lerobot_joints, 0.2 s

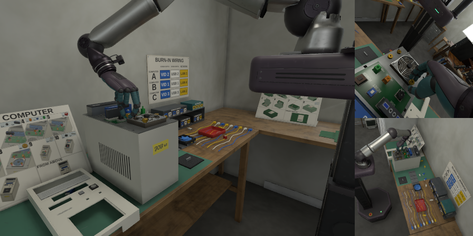R joints -18 70 23 57 -11 91 -159, 493 254 274, 1 0 -100, -96 -28 -1, 18, tips 14 30 125, 25 63 125, 6 64 126, -10 43 57, -22 41 51. Torso joints 893. Base. Camera -26 614 422, 63 -73 -26, -76 -65 0
{"j1.pos": -18.3, "j2.pos": 69.5, "j3.pos": 23.2, "j4.pos": 57.4, "j5.pos": -11.3, "j6.pos": 91.3, "j7.pos": -159.0, "grip.pos": 19, "thumb_x.pos": 13.9, "thumb_y.pos": 30.0, "thumb_z.pos": 124.6, "index_x.pos": 24.6, "index_y.pos": 62.6, "index_z.pos": 125.4, "middle_x.pos": 6.1, "middle_y.pos": 64.0, "middle_z.pos": 126.0, "ring_x.pos": -9.7, "ring_y.pos": 42.5, "ring_z.pos": 56.9, "little_x.pos": -22.0, "little_y.pos": 41.0, "little_z.pos": 51.1, "t1.pos": 893.1, "forward.pos": 0.0, "left.pos": 0.0, "turn_left.pos": 0.0}

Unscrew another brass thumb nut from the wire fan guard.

{"j1.pos": -9.7, "j2.pos": 65.3, "j3.pos": 23.7, "j4.pos": 66.1, "j5.pos": 4.7, "j6.pos": 76.9, "j7.pos": -135.3, "grip.pos": 24, "thumb_x.pos": 14.4, "thumb_y.pos": 27.4, "thumb_z.pos": 124.6, "index_x.pos": 23.6, "index_y.pos": 67.2, "index_z.pos": 125.3, "middle_x.pos": 6.1, "middle_y.pos": 65.3, "middle_z.pos": 125.5, "ring_x.pos": -9.7, "ring_y.pos": 40.7, "ring_z.pos": 61.0, "little_x.pos": -21.4, "little_y.pos": 40.0, "little_z.pos": 55.1, "t1.pos": 893.1, "forward.pos": -0.1, "left.pos": -0.1, "turn_left.pos": 0.0}
